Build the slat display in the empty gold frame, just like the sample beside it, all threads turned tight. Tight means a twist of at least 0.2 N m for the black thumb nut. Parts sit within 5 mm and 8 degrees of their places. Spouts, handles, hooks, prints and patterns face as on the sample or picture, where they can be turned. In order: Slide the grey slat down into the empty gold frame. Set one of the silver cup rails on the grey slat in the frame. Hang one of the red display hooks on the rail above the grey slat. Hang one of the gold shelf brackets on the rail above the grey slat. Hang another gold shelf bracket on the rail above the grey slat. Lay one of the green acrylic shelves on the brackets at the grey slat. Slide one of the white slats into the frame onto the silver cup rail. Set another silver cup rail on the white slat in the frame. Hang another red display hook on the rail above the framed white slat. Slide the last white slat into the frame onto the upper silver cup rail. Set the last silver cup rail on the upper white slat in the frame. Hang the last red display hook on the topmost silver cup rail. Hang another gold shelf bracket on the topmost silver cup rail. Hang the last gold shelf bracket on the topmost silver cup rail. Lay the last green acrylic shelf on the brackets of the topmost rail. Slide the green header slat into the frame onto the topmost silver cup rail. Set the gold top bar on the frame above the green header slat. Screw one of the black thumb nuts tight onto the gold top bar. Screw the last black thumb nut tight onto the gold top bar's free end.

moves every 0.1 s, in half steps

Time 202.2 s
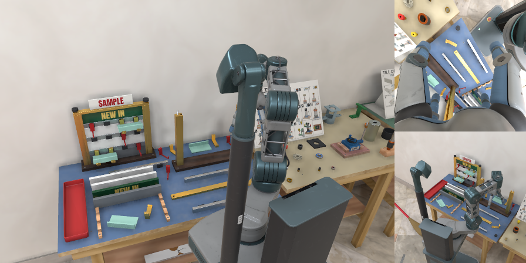C533 R563683543500600500413500451160t500407658i593500658m500593658r407500658e573627479

hold
R500494500e500494500
R500480500e500480500
R500466500e500466500
R500458500e500458500
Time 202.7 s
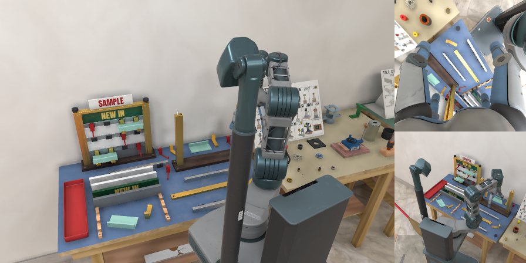C533 R563678543500600500413500451160t500407658i593500658m500593658r407500658e573623479

R500464500e500464500
R500480500e500480500
hold
hold
hold
B503500492
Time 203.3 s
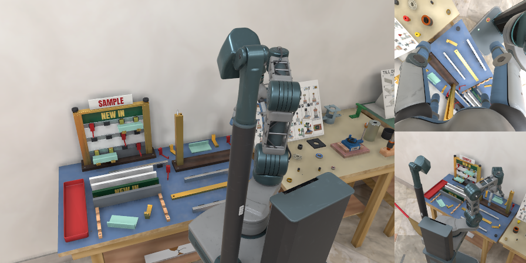C533 R563675543500600500413500451160t500407658i593500658m500593658r407500658e573618479

B510500476
B517499457
R501502502 B522499445
B523499444
B520499450
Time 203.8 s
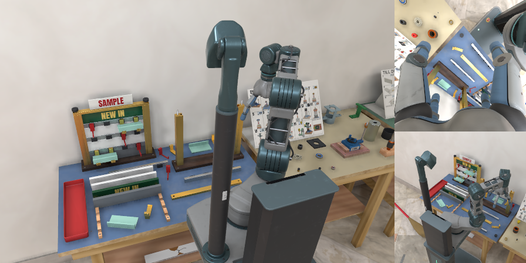C533 R576675549500600500406500466160t500407658i593500658m500593658r407500658e576618484

R500500500 B515499463
B508500482
hold
R497498499
hold
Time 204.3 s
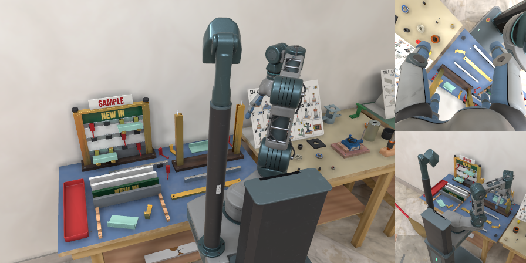C533 R582675551500600500404500472160t500407658i593500658m500593658r407500658e577618487

hold
hold
hold
hold
Re511500491
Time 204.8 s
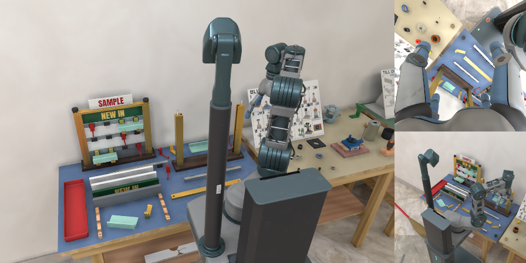C533 R582675551500600500404500472160t500407658i593500658m500593658r407500658e577618487

Re521500484
Re522500482
Re520500483
Re518500484
Re517500485
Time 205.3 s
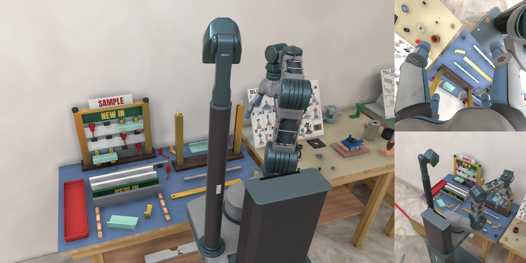C533 R582675551500600500404500472160t500407658i593500658m500593658r407500658e583618483

hold
R496500500t500507500i493500500m500493500r507500500e507500489
R483506496500502500500t500512500i488500500m500488500r512500500e479504478
R466516488500506500500t500511500e461508475
R435528479502508499500t500511499i489500499m500489499r511500499e464512473
